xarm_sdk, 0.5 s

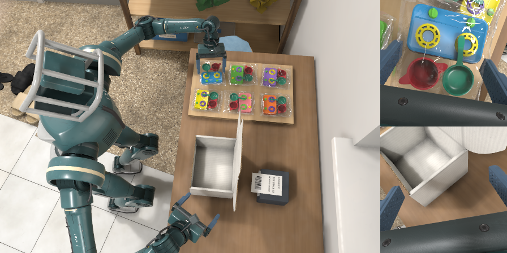R 463 -284 204, 47 67 -58, 82 -57 1, 110. L 484 340 80, 4 -48 -88, -100 -9 0, 100. Base. Camera 471 -474 1319, -5 40 -92, 100 5 -3
right.set_servo_cartesian([462.9, -284.1, 204.0, 179.2, -54.7, 56.3])
right.set_gripper_position(850)
left.set_servo_cartesian([483.8, 339.6, 80.1, 179.7, -28.5, -84.7])
left.set_gripper_position(776)
base.move(0.0, 0.0, 0.0)

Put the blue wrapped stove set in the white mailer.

right.set_servo_cartesian([462.9, -283.9, 203.8, 179.2, -54.7, 56.2])
left.set_servo_cartesian([477.2, 228.9, 112.1, 179.9, -28.8, -87.9])
left.set_gripper_position(699)
base.move(-0.2, -0.1, 0.0)
